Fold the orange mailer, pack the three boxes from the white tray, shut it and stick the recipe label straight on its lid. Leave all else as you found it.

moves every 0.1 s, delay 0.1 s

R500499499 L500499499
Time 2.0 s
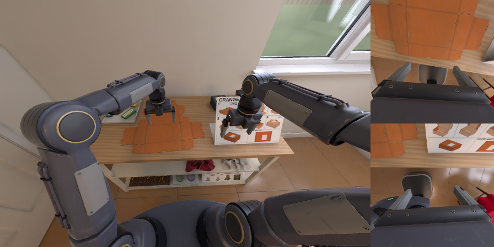C547 R554607331500600500599500514110e575537256 L469618359500600500599500514110e441546287 E492547

B501504499
B505516496
L498500499 B510530492
B514543489
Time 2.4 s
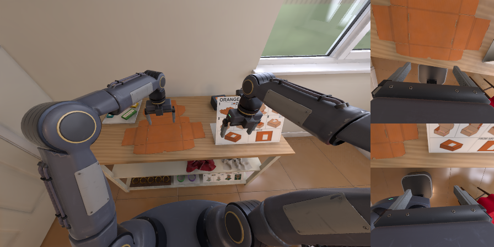C547 R553607331499600500599501514110e576537257 L469618359499600500599501514110e441546287 E492547

B517551487
B518554486
L500499499 B517552487
B514543489
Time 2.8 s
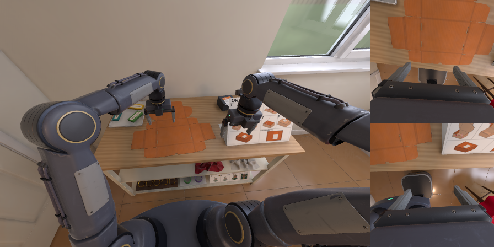C547 R554607331500600500599500514110e579537256 L469618359500600500599500514110e444546287 E492547

B511532491
B506518495
hold
hold
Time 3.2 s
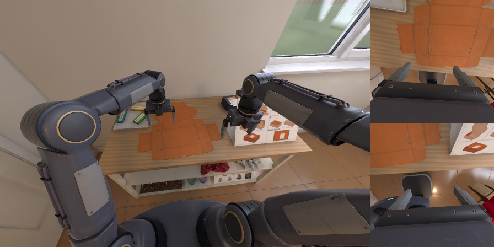C547 R554607331500600500599500514110e577537256 L470618359500600500599500514110e442546287 E492547

R501500499
hold
hold
hold
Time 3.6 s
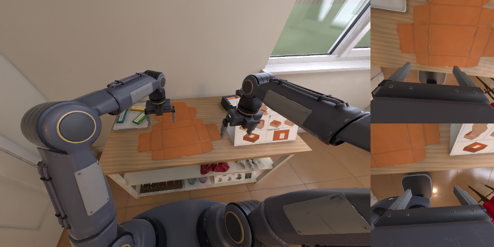C547 R554607331500600500599500514110e575537256 L469618359500600500599500514110e441546287 E492547

hold
R496511517500500500460 L487513510500500500460
R493522535500499500460 L474528520500499499460
R491528543500499500460 L468536526500498499460
R492527541 L469533525501499499460
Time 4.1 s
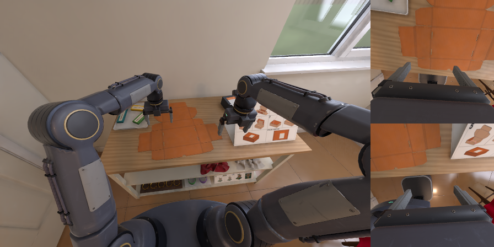C547 R552612339500600499599500514110e574537265 L464624364500600499599500514106e439548292 E492547

R492527541501500501500 L469532524501499499460
R492526541501499501460 L470532523501499499460
R492527542501499501460 L470533524501499499460
R492526542501499501460 L470532524501499499460
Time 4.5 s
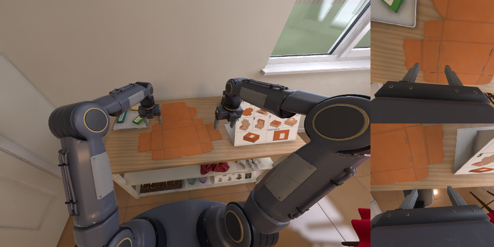C547 R549624357499600499599501515070e570541285 L451639375502600500599498516059e435557301 E492547

R492526541501499500460 L470532524500499499460
R492526541501500500460 L471533523500499500470
R492527542501500501460 L477538518501499500500
R493526541501499501500 L485537511
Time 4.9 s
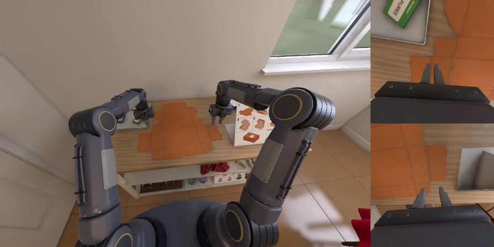C547 R545636375498600499599502516027e565550304 L438653385503600500598497518001e431570311 E492547

R492527541 L493524505
R492526541
R492527543500499500500 L500499499
R493527540
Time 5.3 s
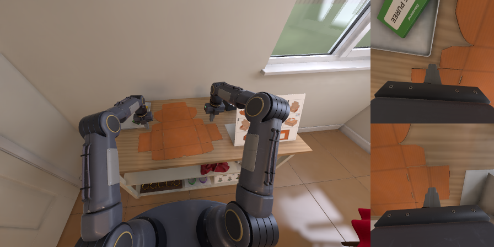C547 R542648393497600499598503517000e560565321 L434664389503600501598497518000e430577314 E492547

R494533531
R496533519501500501500
R498522509 L500499498
R499508503
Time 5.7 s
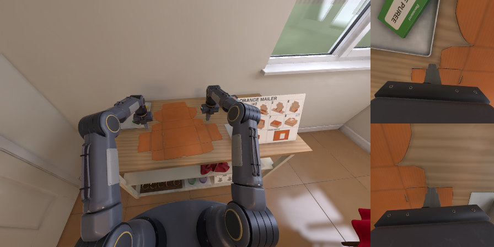C547 R539662407497600498598503518000e554583332 L434664388503600501598497518000e430577314 E492547

hold
hold
hold
hold
R500498498
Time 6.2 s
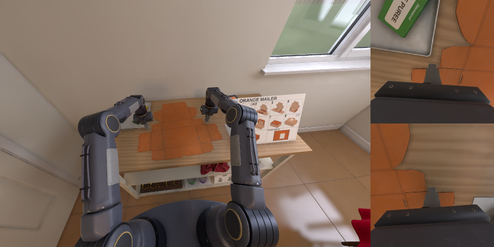C547 R539664408496600499598504518000e554585333 L434664388503600501598497518000e430577314 E492547

L500499498
R500498498
hold
hold
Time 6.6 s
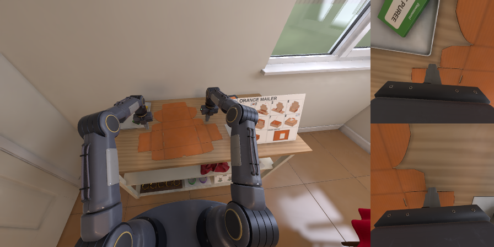C547 R539664407496600499598504518000e554584333 L434664388503600501598497518000e430577314 E492547

hold
R498506501 L502506502
R496513503 L503513505
R496516503 L503515504
R497513500 L502512501
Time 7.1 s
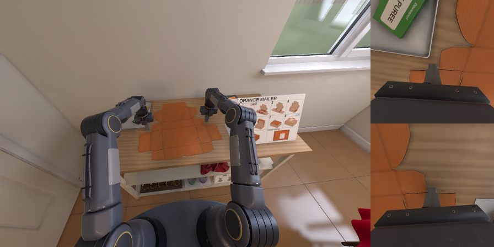C547 R538666408496600499598504518000e553586334 L435667389503600501598497518000e430579316 E492547

R499506498 L501507499
R500502498
hold
hold
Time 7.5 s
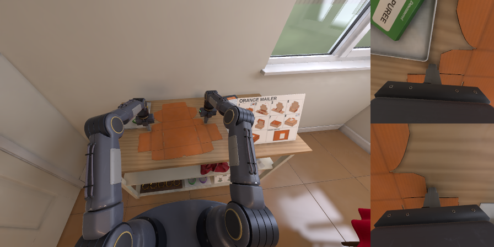C547 R538670409496600499598504518000e552588335 L435670390503600501598497518000e431581317 E492547

R495500498 L505501500
R491499497 L509499500
R491498497 L509499500
hold
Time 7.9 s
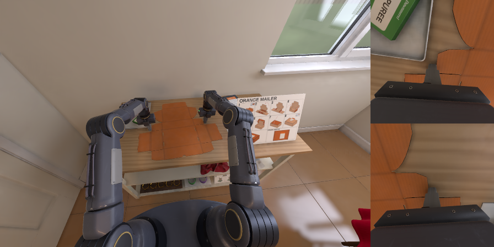C547 R536670408497600499598503518000e552588335 L437670390503600501598497518000e432581317 E492547

hold
R498498494 L503499495
R498498488 L504499489
R499498480 L504499482500501499500
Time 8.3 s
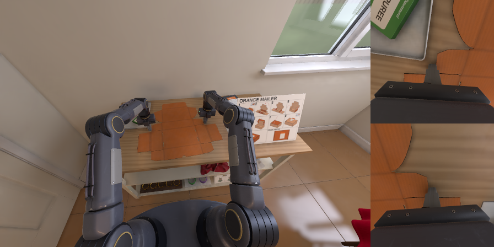C547 R536670407497600499598503518000e552587334 L437670389503600501598497518000e432580316 E492547

R498498475500501501500 L503499479
R494498472500502501500 L499499480500502499500
R491499471500503500500 L495499483500504499500
R488499474500504500500 L491499489500505499500
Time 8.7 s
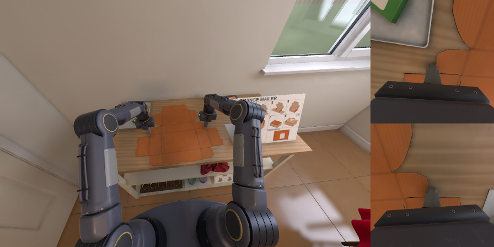C547 R536670397497600500599503516000e555577330 L436670382503600501599497516000e430574312 E492547

R486498479500504501500 L490499495500504499500
R487498486500503501500 L491499499500503499500
R490498491500502501500 L494498500500503500500
R493494495 L499494500
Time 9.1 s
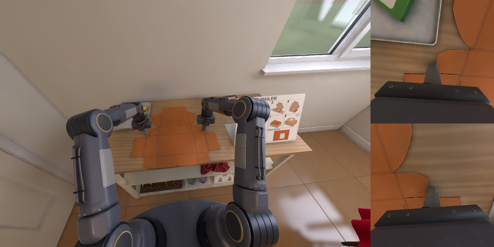C547 R532670390498600500599502510000e554570326 L432670380503600500599497511000e427572311 E492547

R495488498 L502489500
R494483499 L505483500
R492480499 L507480500
R489478498 L511478500
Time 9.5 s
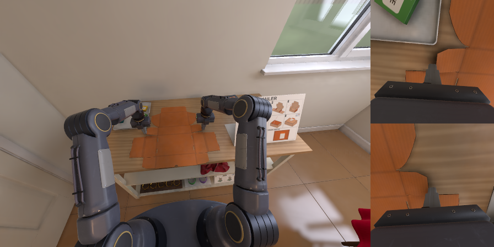C547 R530665389497600500599502510000e554568324 L431665380502600500600498510000e427571310 E492547

R485477498 L516476501
R480478497500500501500 L521478501
R475481497 L525481502
R472486497 L528486502
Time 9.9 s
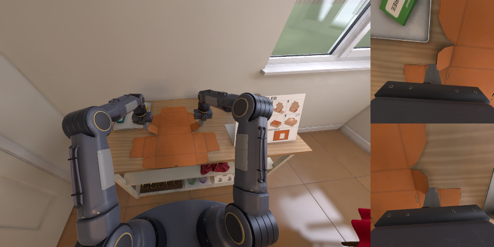C547 R524655389497600500600503509000e552565322 L437656381502600500599498510000e429567308 E492547

R471492497 L529492502
R471498496500500502500 L530498502500500498500
R471503496500500503500 L530504502500500497500
R473509497499500503500 L527510502500501496500
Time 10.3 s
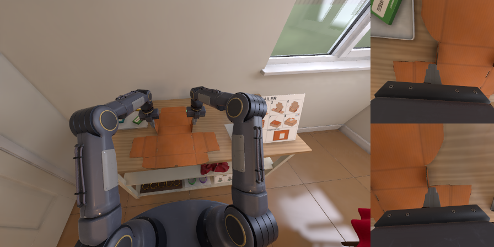C547 R513651388495600500599505509000e546564322 L449651382504600500599496510000e435566309 E492547

R475514497499499504500 L524515502500501496500
R477513497500499505500e498510507 L523513501501500495500
R481514496500500505500 L521513500501500495500
R485516497500500506500 L516515500501500494500
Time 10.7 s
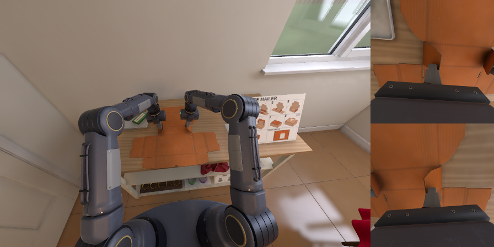C547 R503657387490599499599510510000e543566324 L459657383511599501599489509000e438569311 E492547

R487518498500500507500 L513518500501500493500
R491516498500500505500 L509517500501500494500
R494514499499500504500 L506514500501500496500
R496510499 L503510499
